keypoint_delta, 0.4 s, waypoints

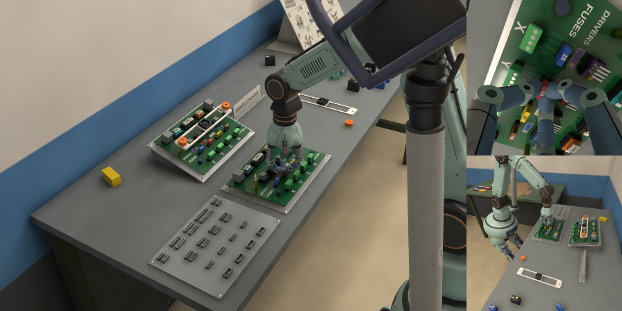R 91 785 1015, -1 100 -2, -83 0 56, 0, tips 0 -10 145, 5 5 143, -4 5 144. Base. Camera 820, -3 59 81, 100 6 0

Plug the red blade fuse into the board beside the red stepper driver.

R500513500537499475463500525t500532476i466478461m535477460 B500500500
